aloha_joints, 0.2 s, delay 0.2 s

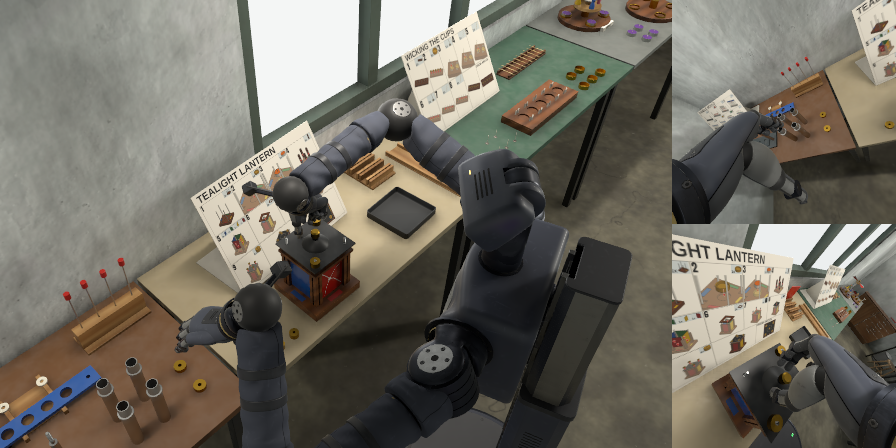R joints 113 12 -104 89 95 -114 150, 516 -88 237, 0 1 -100, 17 -99 -1, 34, tips 15 22 125, 24 71 126, 6 72 126, -10 40 66, -22 39 60. L joints 67 63 -18 119 76 -114 38, 442 344 347, 0 0 -100, -100 0 0, 96, tips 15 12 123, 21 -106 124, 4 -106 125, -13 -107 122, -28 -104 102. Torso joints 605. Base. Camera -26 826 1287, 32 -64 -70, -90 -45 0
[1.170, 1.105, -0.312, 2.082, 1.327, -1.982, 0.655, 1.00, 0.015, 0.012, 0.123, 0.021, -0.106, 0.124, 0.004, -0.106, 0.125, -0.013, -0.107, 0.122, -0.028, -0.104, 0.102, 1.969, 0.216, -1.818, 1.555, 1.659, -1.997, 2.623, 0.36, 0.015, 0.022, 0.125, 0.024, 0.071, 0.126, 0.006, 0.072, 0.126, -0.010, 0.040, 0.066, -0.022, 0.039, 0.060, 0.605, 0.000, 0.000, 0.000]

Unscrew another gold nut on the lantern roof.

[1.168, 1.106, -0.311, 2.081, 1.327, -1.980, 0.653, 1.00, 0.015, 0.012, 0.123, 0.021, -0.106, 0.124, 0.004, -0.106, 0.125, -0.013, -0.107, 0.122, -0.028, -0.104, 0.102, 2.082, 0.272, -2.132, 1.439, 1.946, -1.892, 2.831, 0.35, 0.015, 0.022, 0.125, 0.024, 0.071, 0.126, 0.006, 0.072, 0.126, -0.010, 0.040, 0.066, -0.021, 0.040, 0.059, 0.605, 0.000, 0.000, 0.000]
